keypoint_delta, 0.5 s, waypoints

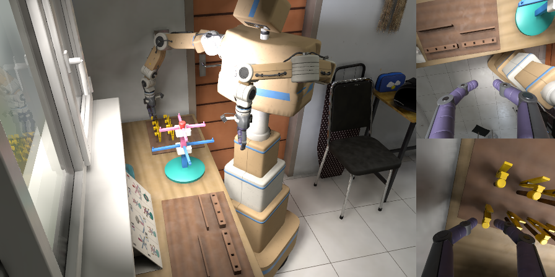R -347 1105 1845, 0 100 0, 50 0 -87, 29, tips 0 -24 146, 0 23 146. L 129 828 1167, -1 100 0, -11 0 99, 27, tips 0 22 146, 0 -22 147. Base. Camera 1177, 0 57 82, 100 1 0

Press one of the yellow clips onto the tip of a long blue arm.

R499500501502499494496499504t500505500i500496500 L500500500500500505501500496t500500500i500500500 B500500500
